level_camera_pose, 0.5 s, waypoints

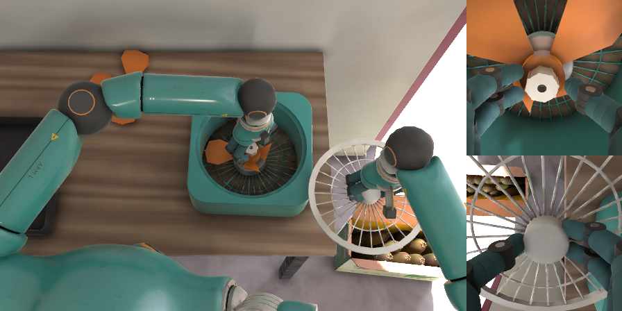R 277 985 288, 1 100 -1, -100 1 1, 31, tips 0 -24 145, 12 23 146, -12 25 146. L 44 1069 418, 0 100 0, 79 1 61, 37, tips 0 27 146, 12 -27 147, -12 -26 146. Base. Camera 1156, 0 94 35, 100 0 0
R569746322501600499400501501031t500500500i500500500m500500500 L511767354500600500579501561037t500500500i500500500m500500500 B500500500

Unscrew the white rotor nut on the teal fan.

R569746322501600499400501501017t500531486i500474490m500472488 L511767354500600500592500460037
